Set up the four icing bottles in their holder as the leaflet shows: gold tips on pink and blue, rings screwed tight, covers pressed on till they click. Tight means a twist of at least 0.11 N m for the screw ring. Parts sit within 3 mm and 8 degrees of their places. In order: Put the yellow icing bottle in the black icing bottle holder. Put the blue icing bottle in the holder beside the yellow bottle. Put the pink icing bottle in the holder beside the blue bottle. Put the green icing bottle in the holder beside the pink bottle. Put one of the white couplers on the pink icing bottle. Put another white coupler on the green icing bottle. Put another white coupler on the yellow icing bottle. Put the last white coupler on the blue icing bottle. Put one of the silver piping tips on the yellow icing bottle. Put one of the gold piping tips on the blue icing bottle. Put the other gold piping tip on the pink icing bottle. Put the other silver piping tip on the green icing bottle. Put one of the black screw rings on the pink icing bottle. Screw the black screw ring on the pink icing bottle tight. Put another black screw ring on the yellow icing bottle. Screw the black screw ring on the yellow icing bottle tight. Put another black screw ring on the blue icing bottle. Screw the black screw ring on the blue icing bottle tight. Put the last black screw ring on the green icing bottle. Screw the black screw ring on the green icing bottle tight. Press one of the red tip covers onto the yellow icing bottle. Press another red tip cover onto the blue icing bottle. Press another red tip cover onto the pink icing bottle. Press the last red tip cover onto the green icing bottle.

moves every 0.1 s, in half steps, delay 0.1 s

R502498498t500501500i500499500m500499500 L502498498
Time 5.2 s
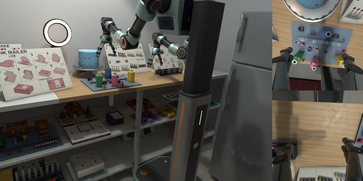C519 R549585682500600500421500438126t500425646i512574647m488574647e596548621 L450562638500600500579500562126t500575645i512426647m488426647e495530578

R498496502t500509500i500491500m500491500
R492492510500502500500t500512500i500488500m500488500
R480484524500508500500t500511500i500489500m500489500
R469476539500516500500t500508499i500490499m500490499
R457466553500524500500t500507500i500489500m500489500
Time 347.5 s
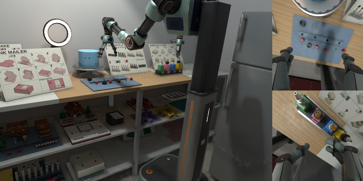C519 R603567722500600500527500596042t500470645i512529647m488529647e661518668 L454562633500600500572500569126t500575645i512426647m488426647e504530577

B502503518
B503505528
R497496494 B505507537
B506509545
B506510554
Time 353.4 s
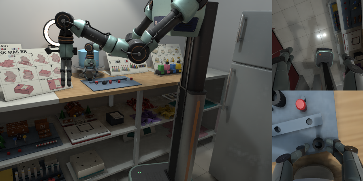C519 R419609636498600499408498461042t500470645i512529647m488529647e498534629 L434562463500600500478500598126t500575645i512426647m488426647e508530477

hold
hold
hold
Rt500504500i500495500m500495500
R502498500500498500500
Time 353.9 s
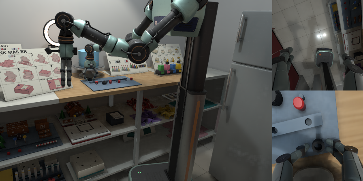C519 R419610635498600500408498461041t500470645i512529647m488529647e498534628 L434562463500600500478500598126t500575645i512426647m488426647e508530477

Rt500504500i500495500m500495500
Rt500504501i500495500m500494500
Rt500504501i500495500m500495500
Rt500504500i500495500m500494500
Rt500506500i500495500m500494500
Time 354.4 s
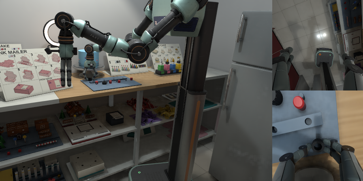C519 R418610636498600500408498460028t500476646i512521647m488521647e497534628 L434562463500600500478500598126t500575645i512426647m488426647e508530477

R504494499t500502500i500499500m500499500
R504484499t500510497i500494498m500494498
R504470499t500518493i500488495m500488495
R508448498500496500500t500523490i500483493m500483493
R516430497500488500500
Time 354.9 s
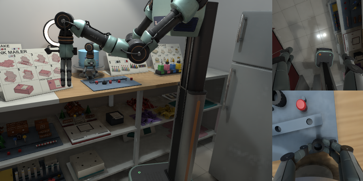C519 R419606636498600500409498460024t500479646i512520646m488519647e498534629 L434562463500600500478500598126t500575645i512426647m488426647e508530477

R520428498500466500500i500483494m500483494
R522434498500442500500
R520440498502424498500
R520442498502414498500
R520442498502412500500
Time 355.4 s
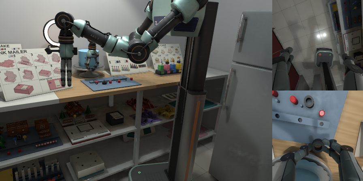C519 R424587635498600500444499417023t500479645i512520646m488519646e505531639 L434562463500600500478500598126t500575645i512426647m488426647e508530476

R520442498502414500500
R520440498502412498500
R522440498502412498500
R520440498500414498500
R518444499500420498500
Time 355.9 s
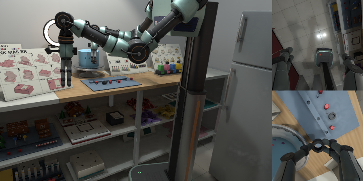C519 R428574635499600500514501401023t500479645i512520646m488519646e507527646 L434562463500600500478500598126t500575645i512426647m488426647e508530476

R516454499502432498500
R514464499502446500500
R512474498500462500500
R508484498500478500500
R506488499500488500500
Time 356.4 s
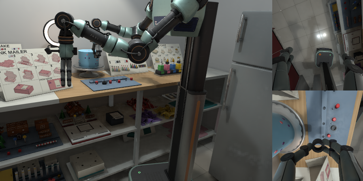C519 R431564635499600501561501420023t500479645i512520646m488519646e508521653 L434562463500600500478500598126t500575645i512426647m488426647e508530476

R504492497500494500500
hold
hold
R504498499
hold
hold
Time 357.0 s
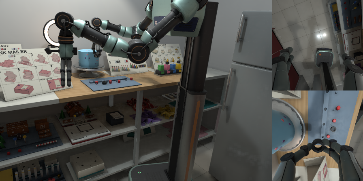C519 R431563635499600501564501423023t500479645i512520646m488519646e508520653 L434562463500600500478500598126t500575645i512426647m488426647e508530476

B498499495
B495498485
B491496474
B487494463
B484493453
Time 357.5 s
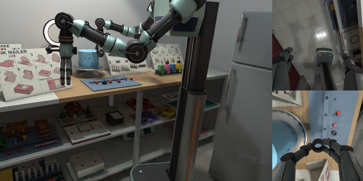C519 R441563646500600501558501419023t500479645i512520646m488519646e519520660 L432562474500600500485500599126t500575645i512426647m488426647e507530483

B481492445
B479491438
B477490431
B475490425
B473489422
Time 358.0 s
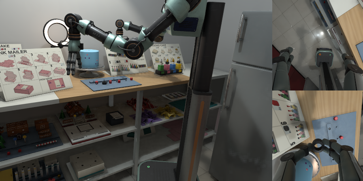C519 R481563681500600501537501407023t500479645i512520646m488519646e560520674 L430562516500600500510500600126t500575645i512426647m488426647e505530506

B472489421
B472489420
B474489423
B474489424
B476490429
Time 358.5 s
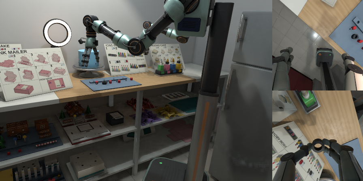C519 R533563706500600501511501401023t500479645i512520646m488519646e602520679 L441562561500600500536500593126t500575645i512426647m488426647e509530529

B478492436
B481492442
B483493451
R499496496 B487494460
B490495469
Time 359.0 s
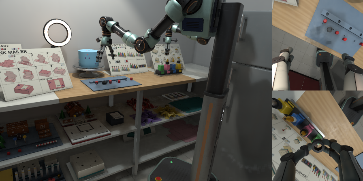C519 R579563716500600501489501401023t500479645i512520646m488519646e643520674 L458562594500600500555500583126t500575645i512426647m488426647e518530549

B494497481
B497499491
hold
hold
hold
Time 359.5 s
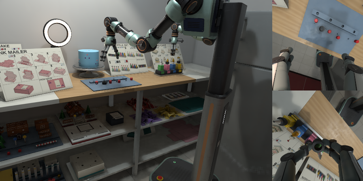C519 R590563716500600501484501401023t500479645i512520646m488519646e654521671 L462562601500600500559500581126t500575645i512426647m488426647e521530554

hold
hold
R506498509500498500500
R505502526500492500500
R508506549498478500500
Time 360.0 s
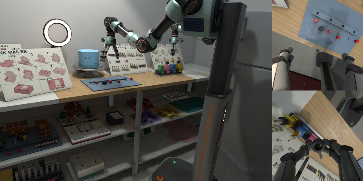C519 R590563718500600501486501401023t500479645i512520646m488519646e653520671 L462562601500600500559500581126t500575645i512426647m488426647e521530554

R512510571498462500500
R515508579500456500500
R516508570500458500500
R511512547500468500500 L501498496
R506516521500480500500
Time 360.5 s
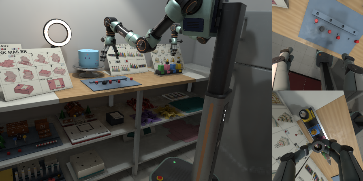C519 R593567738500600498521498402023t500479645i512520646m488519646e642519675 L462562601500600500559500581126t500575645i512426647m488426647e521530554

R503512506502488500500
R502504500502494500500
hold
hold
R499498496
hold
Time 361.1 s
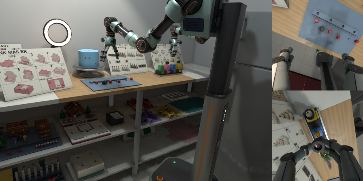C519 R594569739500600498527498404023t500479645i512520646m488519646e640519675 L462562601500600500559500581126t500575645i512426647m488426647e521530554

hold
hold
hold
R510502498500500502500
R516510501
R521518502
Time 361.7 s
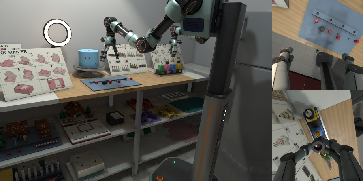C519 R594570739500600498527499404023t500479645i512520646m488519646e641519675 L462562601500600500559500581126t500575645i512426647m488426647e521530554

R519524502498500500500
R512528500
R504530497
R499528496
R499522496
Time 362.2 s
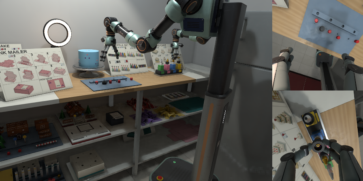C519 R598577740499600497527498404023t500479645i512520646m488519646e642520674 L462562601500600500559500581126t500575645i512426647m488426647e521530554

R502512498
R501506496
R501500496
hold
hold
